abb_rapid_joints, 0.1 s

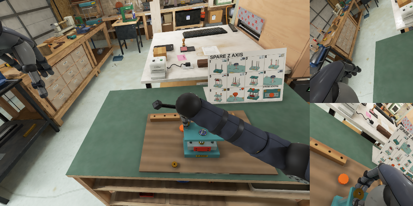R joints 22 9 -34 102 -16 -105 68, 526 -151 168, 0 0 -100, 74 -67 0, 17, tips 16 30 124, 24 62 126, 6 62 126, -10 42 56, -22 41 51. L joints 85 45 -56 102 62 -97 46, 584 221 497, 0 0 -100, -100 0 0, 96, tips 15 12 123, 21 -106 124, 4 -106 125, -13 -107 122, -28 -104 102. Torso joints 906. Base. Camera 188 97 646, 72 -26 -64, -44 -89 -13
T_ROB_R: MoveAbsJ [22.0,9.3,-33.6,102.5,-16.5,-104.7,67.8], vmax, fine, tool0;
T_ROB_R: g_MoveTo 17.3;
T_ROB_R: Set_thumb [15.6,29.7,124.2];
T_ROB_R: Set_index [23.9,61.8,125.6];
T_ROB_R: Set_middle [6.4,62.2,125.5];
T_ROB_R: Set_ring [-10.2,41.9,56.2];
T_ROB_R: Set_little [-21.7,41.4,50.9];
T_ROB_L: MoveAbsJ [84.7,45.3,-56.1,102.0,62.4,-96.5,46.3], vmax, fine, tool0;
T_ROB_L: g_MoveTo 96.0;
T_ROB_L: Set_thumb [15.1,12.0,123.1];
T_ROB_L: Set_index [21.1,-105.7,124.2];
T_ROB_L: Set_middle [4.0,-106.2,125.3];
T_ROB_L: Set_ring [-12.5,-106.9,121.5];
T_ROB_L: Set_little [-28.1,-104.4,102.2];
Set_torso [906.4];
Set_base [0.0,0.0,0.0];

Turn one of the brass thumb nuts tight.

T_ROB_R: MoveAbsJ [21.5,11.1,-33.8,104.3,-14.0,-102.5,64.6], vmax, fine, tool0;
T_ROB_R: g_MoveTo 3.4;
T_ROB_R: Set_thumb [15.6,30.7,124.2];
T_ROB_R: Set_index [23.9,60.8,125.6];
T_ROB_R: Set_middle [6.4,61.2,125.5];
T_ROB_R: Set_ring [-10.5,42.1,56.0];
T_ROB_R: Set_little [-21.0,40.5,51.6];
T_ROB_L: MoveAbsJ [84.7,45.3,-56.0,102.1,62.4,-96.6,46.4], vmax, fine, tool0;
Set_base [0.1,-0.1,0.0];
